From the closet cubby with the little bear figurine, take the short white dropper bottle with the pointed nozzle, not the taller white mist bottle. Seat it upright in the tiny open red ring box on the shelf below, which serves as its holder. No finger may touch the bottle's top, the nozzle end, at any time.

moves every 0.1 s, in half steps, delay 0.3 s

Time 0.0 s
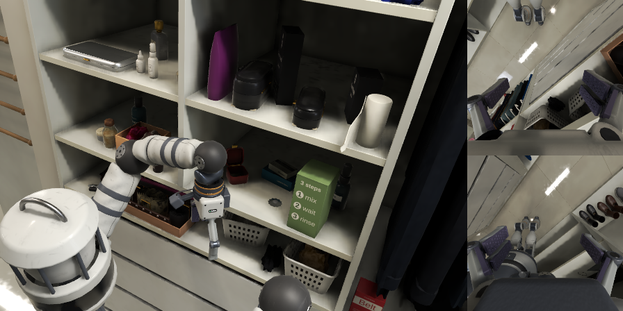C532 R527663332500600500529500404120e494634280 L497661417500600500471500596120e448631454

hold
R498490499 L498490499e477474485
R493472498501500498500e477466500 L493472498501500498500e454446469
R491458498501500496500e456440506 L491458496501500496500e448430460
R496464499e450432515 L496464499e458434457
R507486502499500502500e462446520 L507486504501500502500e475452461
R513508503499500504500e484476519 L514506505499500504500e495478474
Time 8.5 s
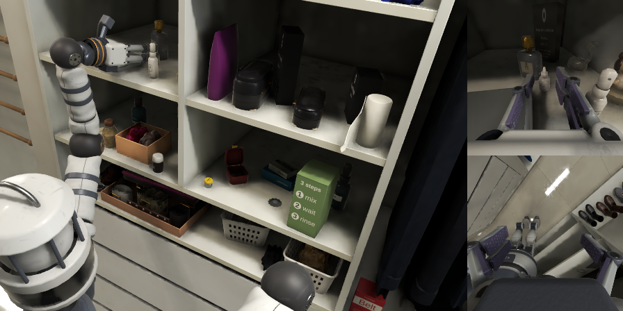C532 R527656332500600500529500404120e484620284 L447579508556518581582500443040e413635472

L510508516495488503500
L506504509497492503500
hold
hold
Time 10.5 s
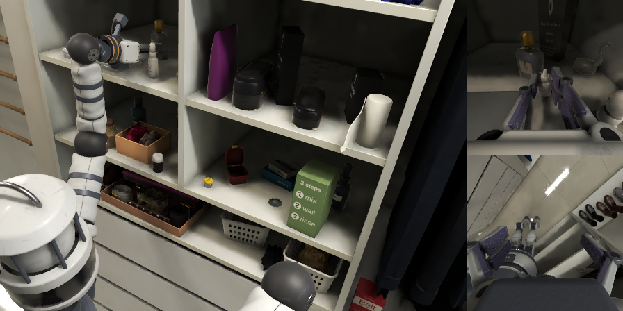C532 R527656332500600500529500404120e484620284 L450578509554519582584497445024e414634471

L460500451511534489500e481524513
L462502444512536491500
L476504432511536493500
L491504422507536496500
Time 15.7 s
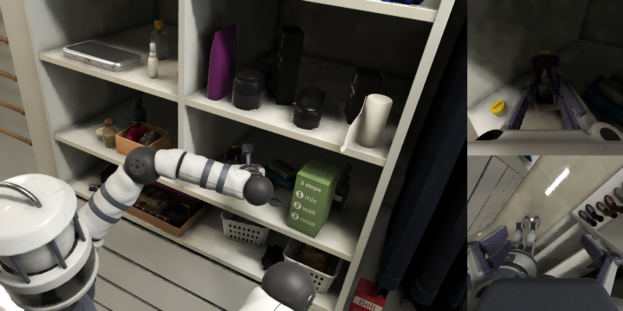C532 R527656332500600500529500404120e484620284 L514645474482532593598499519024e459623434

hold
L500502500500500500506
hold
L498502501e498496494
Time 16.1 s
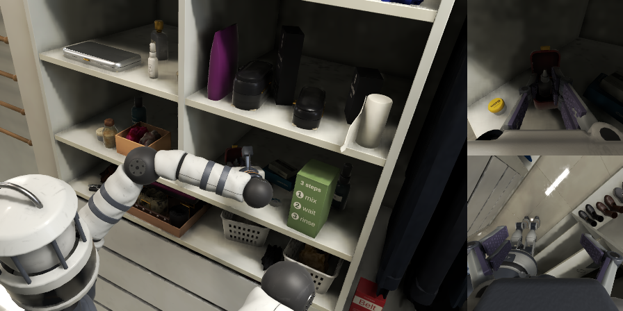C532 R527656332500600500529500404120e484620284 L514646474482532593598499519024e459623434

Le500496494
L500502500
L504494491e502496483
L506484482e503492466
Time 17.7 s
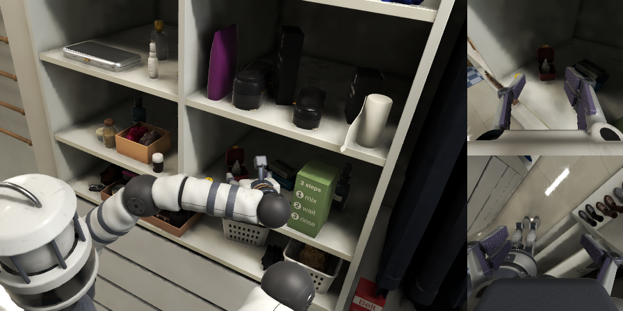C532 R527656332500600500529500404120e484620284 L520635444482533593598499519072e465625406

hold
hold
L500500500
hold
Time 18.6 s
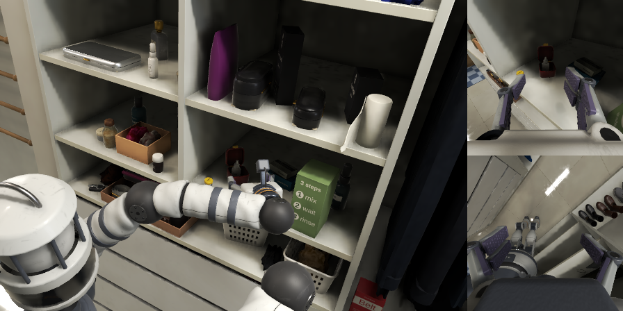C532 R527656332500600500529500404120e484620284 L521635442482532593598499519072e466626405

done
